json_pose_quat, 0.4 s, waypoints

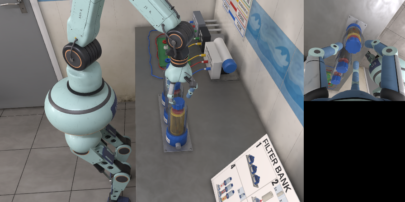R 353 -194 268, 0 1 -100, -100 8 0, 65, tips 0 -41 147, 38 15 147, -31 24 147. Base. Camera 248 -941 931, 1 74 -68, 100 -4 -3
{"arm": {"position": [0.353, -0.194, 0.268], "rotation": [0.001, -0.677, 0.736, 0.002], "gripper": 0.065, "thumb": [0.000, -0.041, 0.147], "index": [0.038, 0.015, 0.147], "middle": [-0.031, 0.024, 0.147]}, "base": [0.000, 0.000, 0.000]}

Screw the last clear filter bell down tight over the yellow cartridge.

{"arm": {"position": [0.319, -0.175, 0.321], "rotation": [0.001, -0.678, 0.735, 0.004], "gripper": 0.085, "thumb": [0.000, -0.051, 0.146], "index": [0.044, 0.025, 0.147], "middle": [-0.043, 0.026, 0.147]}}
